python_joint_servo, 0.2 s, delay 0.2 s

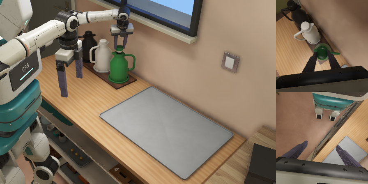R joints 136 17 -99 89 -46 96 -109, 371 -33 434, 0 0 -100, 0 100 0, 128. L joints 90 84 -78 76 -112 108 108, 344 683 252, -17 28 -94, 85 52 0, 44. Torso joints 388. Base. Camera 836 -930 1107, -18 80 -58, 97 25 5
right.servo_j([2.376, 0.289, -1.730, 1.558, -0.805, 1.671, -1.896])
right.gripper.move(0.128)
left.servo_j([1.567, 1.473, -1.358, 1.334, -1.950, 1.893, 1.890])
left.gripper.move(0.044)
torso.move(0.388)
base.move(0.000, 0.000, 0.000)

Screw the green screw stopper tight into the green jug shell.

left.servo_j([1.547, 1.491, -1.364, 1.325, -1.947, 1.859, 1.873])
left.gripper.move(0.035)
